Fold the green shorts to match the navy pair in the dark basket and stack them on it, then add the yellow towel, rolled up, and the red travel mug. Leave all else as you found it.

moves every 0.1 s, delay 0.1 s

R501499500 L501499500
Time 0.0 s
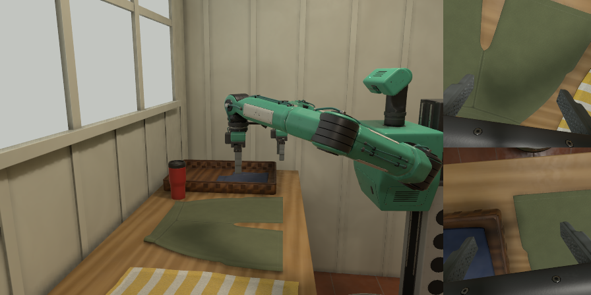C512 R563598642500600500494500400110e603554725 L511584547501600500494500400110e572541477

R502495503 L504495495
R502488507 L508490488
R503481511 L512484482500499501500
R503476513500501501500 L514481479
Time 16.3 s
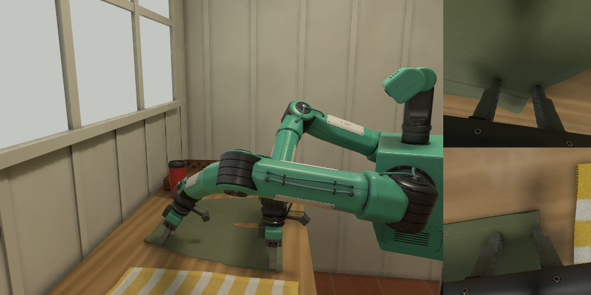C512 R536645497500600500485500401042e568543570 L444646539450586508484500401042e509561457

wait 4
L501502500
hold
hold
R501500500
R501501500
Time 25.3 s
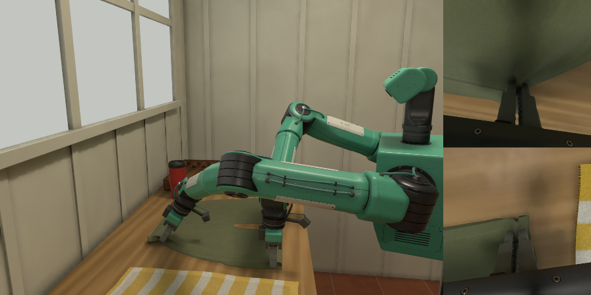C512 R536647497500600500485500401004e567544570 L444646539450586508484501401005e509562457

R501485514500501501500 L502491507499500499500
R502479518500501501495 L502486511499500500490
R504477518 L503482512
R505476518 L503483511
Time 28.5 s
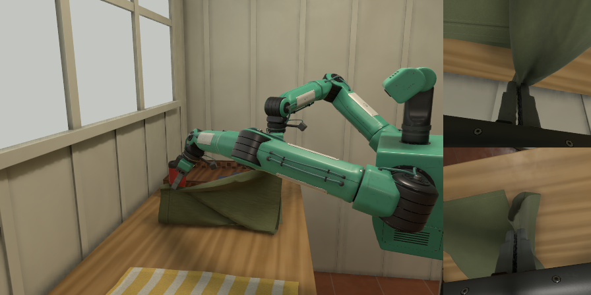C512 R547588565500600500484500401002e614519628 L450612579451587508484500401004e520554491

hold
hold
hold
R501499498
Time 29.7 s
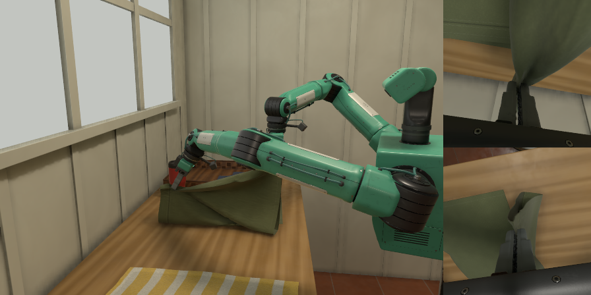C512 R547588565500600500484500401002e614519628 L450612579451587508484500401004e520554491

hold
hold
hold
hold
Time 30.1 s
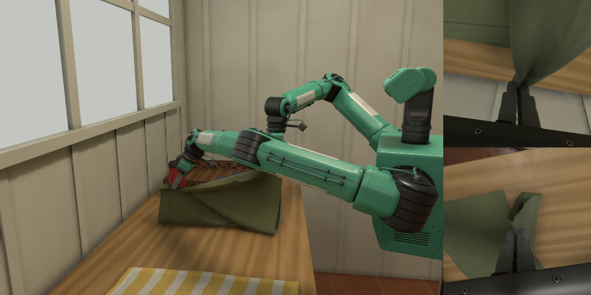C512 R547588565500600500484500401002e614519628 L450612579451587508484500401004e520554491

R501499498 L501498498
R500499497 L501498497 B501498500
R500499495 L500499495 B501496500
R500499495 L500499495 B501495500
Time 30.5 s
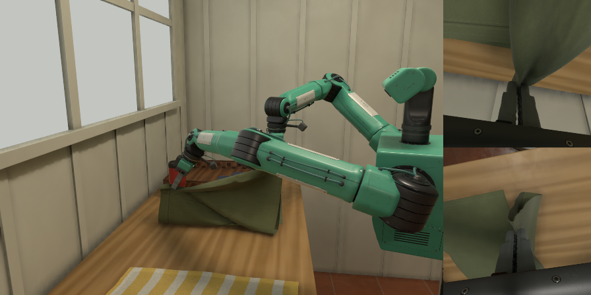C512 R546588564500600500484500401002e613519628 L450612579451587508484500401004e520554491

R501499494 L501499494 B501495500
R501499492 L501498492 B502494500
R500499491 L499499490 B502492500
R499499490 L499499490 B503491500
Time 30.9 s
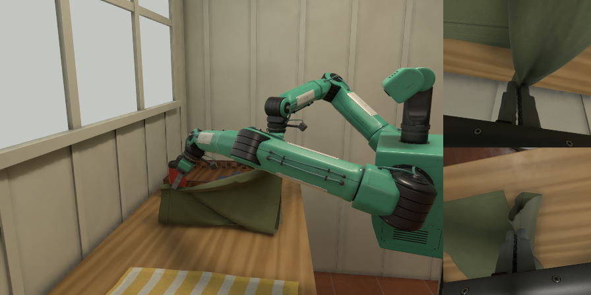C512 R547588564500600500484500401002e613519628 L451612579451587508484500401004e519553491

R499499490 L500499489e498497493 B503490500
R499499488 L499498488 B503489500
R500499487 L499499487 B503488500
R500499486e492497491 L499499486 B504487500
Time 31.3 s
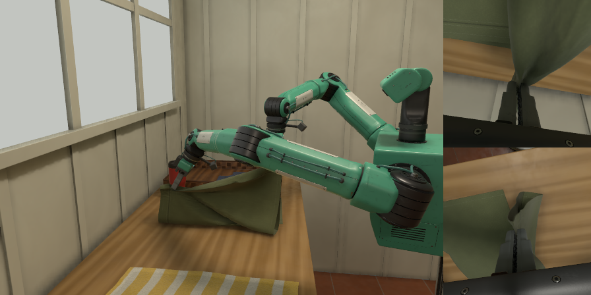C512 R546589565500600500484500401002e611518630 L450612579451587508484500401004e519551491

R499499486e492497490 L499499486 B504487500
R499499485e491498490 L499499485 B504486500
R499499484e491500490 L499499483 B504485500
R499499483e490500489 L499498483 B504485500
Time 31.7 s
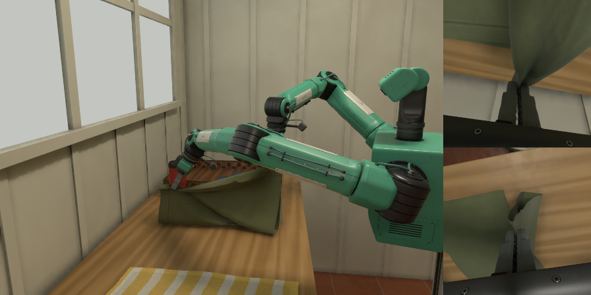C512 R547588564500600500484500401002e609517632 L450612579451587508484500401004e518550491

R499499484e490500489 L499499484 B504485500
R499499483e490499488 L499499483 B504484500
R498499483e490500488 L499499482 B505483500
R499499482e490500487 L498499482 B505483500
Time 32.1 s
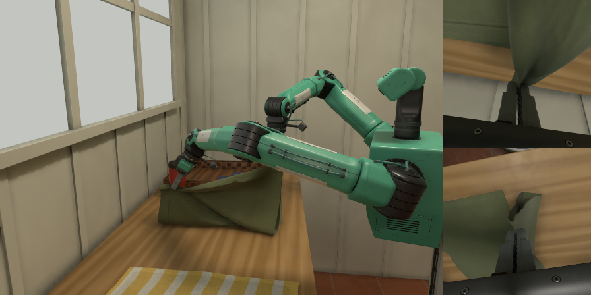C512 R547589564500600500484500401002e606515634 L451612578451587508484500401004e518548491

R499499483e490500488 L498499483 B505483500
R499499482e490500487 L499499483 B504483500
R499499482e490500487 L499498482 B505483500
R499499483e491501487 L499499482 B505484500
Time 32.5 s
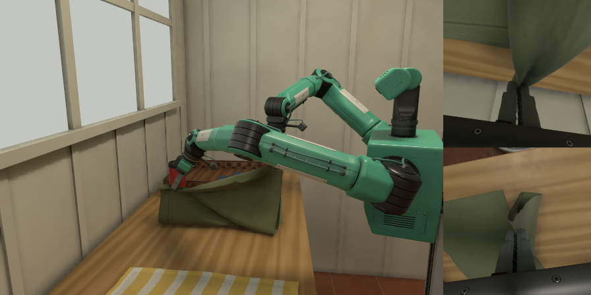C512 R547588564500600500484500401002e604515635 L450612579451587508484500401004e518547491

R498499484e491501488 L498499483 B505484500
R498500483e491501488 L499500484 B504484500
R500499483e492501487 L499498484 B504484500
R500499485e493501488 L500498485 B504485500
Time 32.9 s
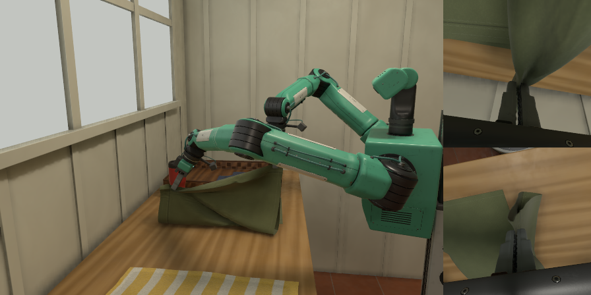C512 R546589564500600500484500401002e601514637 L450612578451587508484500401004e519546491

R499499485e493501489 L499498485 B504485500
R499499486e492502490 L499499486 B504486500
R499499486e493502490 L499500486 B504487500
R500499488e494502490 L499499487 B504488500
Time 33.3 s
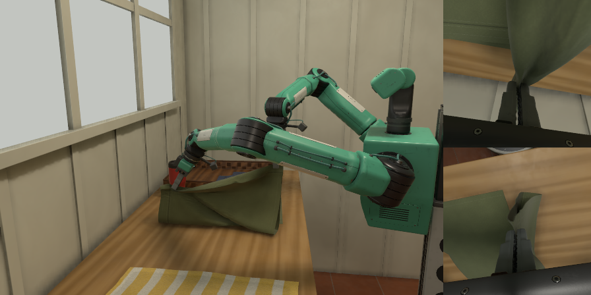C512 R547589564500600500484500401002e600514638 L451612578451587508484500401004e520546492

R500499488e495502491 L500499488 B503488500
R500499489e495502492 L500498489 B503489500
R500499491e495502493 L500498491 B502490500
R500499491e495502493 L500498492 B502491500
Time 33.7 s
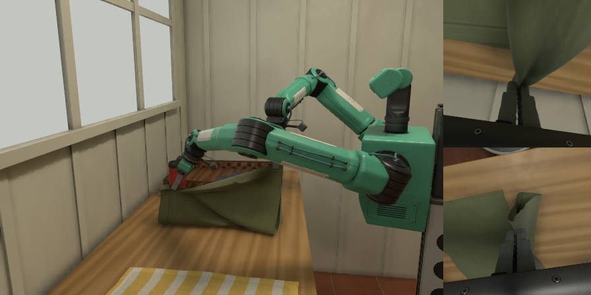C512 R546588564500600500484500401002e599514639 L450612578451587508484500401004e521546492

R500499492e496502494 L500499492 B502492500
R501498493e496502495 L500498494 B502494500
R501499495e497502497 L500499495 B502495500
R501499496e497502497 L501498496 B501496500
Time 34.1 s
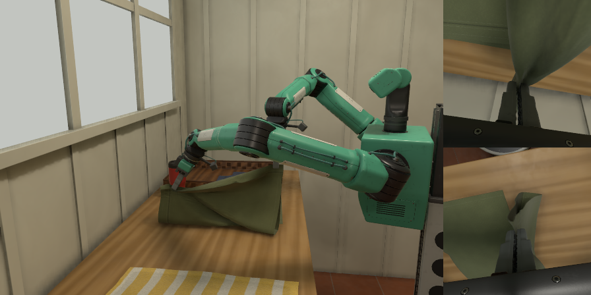C512 R547588564500600500483500401002e598514639 L450612578451587508484500401004e522546493

R501499498e498502498 L501498497 B501496500
R502499499e498502500
Re498502500
L501499500
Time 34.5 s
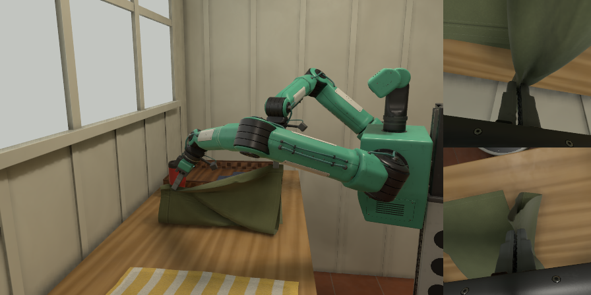C512 R547588564499600500484500401002e598514640 L451612579451587508484500401004e522546493

R501499500
hold
hold
hold
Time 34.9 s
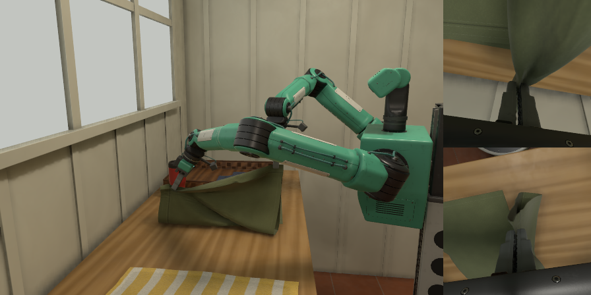C512 R547588564500600500484500401002e598514640 L450612578451587508484500401004e522546493

hold
hold
R502499512 L503497507
R503500523 L504497514
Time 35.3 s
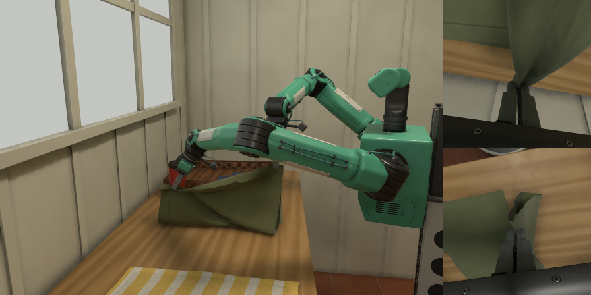C512 R547588564500600500484500401002e598514641 L450612578451587508484500401004e522546494

R505504529 L504500518
R505510528 L504504518
R504514526e504507520 L503507515
R504517525e504507519 L503509514
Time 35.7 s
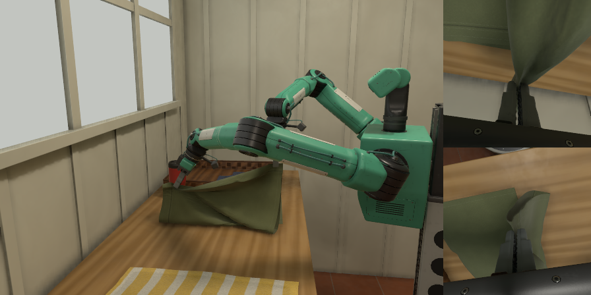C512 R548591575499600500484500401002e601516649 L452612585451587507484500401004e521546499

R505518524e504508520 L503510514
R505519525e503510520 L504510515
R505520526e503511520 L504511515
R505521525e503511519 L503511515
